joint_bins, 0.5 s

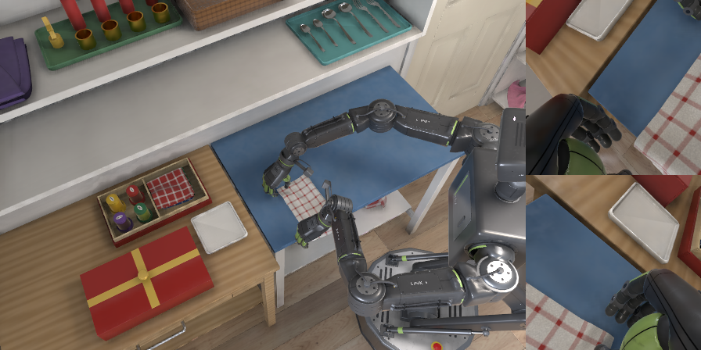R joints 87 15 -103 46 106 -52 -17, 653 -101 838, -13 -11 -99, 72 67 -17, 32, tips 15 23 124, 21 71 125, 4 70 125, -13 71 122, -27 73 109. L joints 87 21 -100 95 59 -82 100, 512 55 837, -16 -7 -98, -92 -36 17, 33, tips 15 -23 125, 21 -71 125, 4 -70 125, -12 -71 122, -27 -73 109. Torso joints 369. Base. Camera 488 698 2206, 15 -52 -84, -97 -22 -4

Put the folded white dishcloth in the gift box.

161 162 108 199 108 162 197 87 128 128 128 128 128 128 128 128 128 128 128 128 128 128 128 149 134 132 162 116 109 136 88 128 128 128 128 128 128 128 128 128 128 128 128 128 128 128 127 128 128 128
